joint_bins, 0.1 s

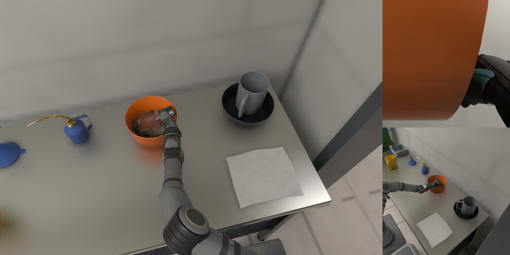R joints -57 65 -50 86 56 -34 -44, 694 133 114, 72 -54 -43, 68 45 58, 0, tips 35 69 72, 17 35 55, 4 33 55. Torso joints 567. Camera 75 217 963, 52 -13 -84, -24 -97 0

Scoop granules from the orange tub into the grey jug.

130 125 129 126 138 138 122 0 128 128 128 128 129 127 128 129 129 128
